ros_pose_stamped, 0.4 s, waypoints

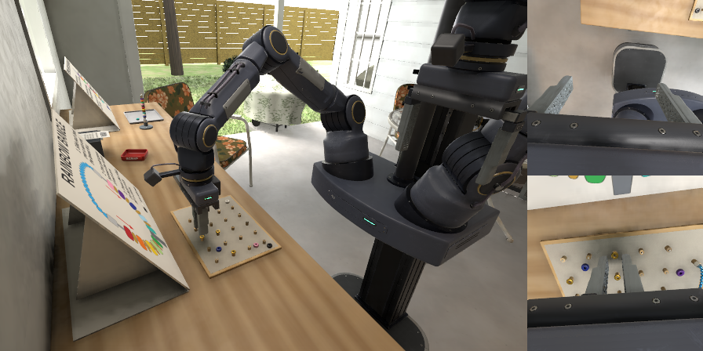R 589 -83 50, -1 0 -100, 0 -100 0, 18. L 341 244 305, 0 0 -100, 0 -100 0, 110. Base. Camera 765 431 466, -49 -74 -47, -85 53 5
right_pose: {position: {x: 0.5888, y: -0.0830, z: 0.0501}, orientation: {x: 1.000, y: -0.002, z: -0.003, w: 0.002}}
right_gripper: {position: 0.0177}
left_pose: {position: {x: 0.3408, y: 0.2440, z: 0.3053}, orientation: {x: -1.000, y: 0.000, z: 0.001, w: 0.000}}
left_gripper: {position: 0.1100}
base: {forward: 0.0000, left: 0.0000, turn_left: 0.000}

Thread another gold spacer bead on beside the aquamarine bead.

right_pose: {position: {x: 0.5889, y: -0.0839, z: 0.0271}, orientation: {x: 1.000, y: -0.002, z: -0.001, w: 0.002}}
left_pose: {position: {x: 0.3409, y: 0.2440, z: 0.3053}, orientation: {x: -1.000, y: 0.000, z: 0.000, w: 0.001}}
base: {forward: -0.0001, left: -0.0001, turn_left: 0.000}
